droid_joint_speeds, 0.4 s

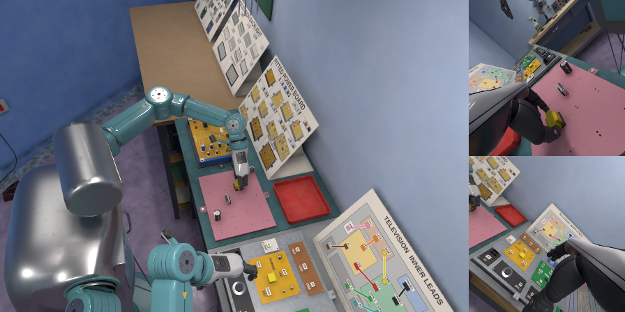R joints 137 65 -73 130 98 -101 65, 404 -252 1120, 0 0 -100, 100 0 0, 96, tips 15 -12 123, 21 106 124, 4 106 125. L joints 106 42 -95 80 125 -64 -59, 569 160 893, -1 -3 -100, -3 100 -3, 19, tips 15 -23 124, 15 -71 126, 6 -44 74. Torso joints 196. Base. Camera 318 -536 1916, 20 61 -76, 96 -28 3

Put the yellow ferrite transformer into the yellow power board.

[0.00, 0.00, 0.00, 0.00, 0.00, 0.00, 0.00, 0.00, 0.000, 0.000, 0.000, 0.000, 0.000, 0.000, 0.000, 0.000, 0.000, 0.01, 0.00, 0.00, 0.00, 0.00, -0.01, 0.01, 0.97, 0.005, -0.038, -0.010, 0.005, 0.026, -0.010, 0.000, 0.000, -0.006, 0.000, 0.000, 0.000, 0.000]
